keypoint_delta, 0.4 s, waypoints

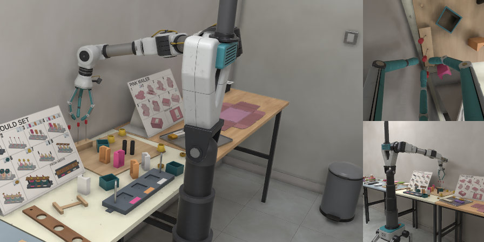R -404 736 1901, -14 99 0, 26 3 -97, 26, tips 0 -19 199, 17 10 199, -17 10 200. Base. Camera 1705, 3 35 94, 100 -9 0

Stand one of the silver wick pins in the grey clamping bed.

R498532499501500502502500502t500500500i500500500m500500500 B500500500
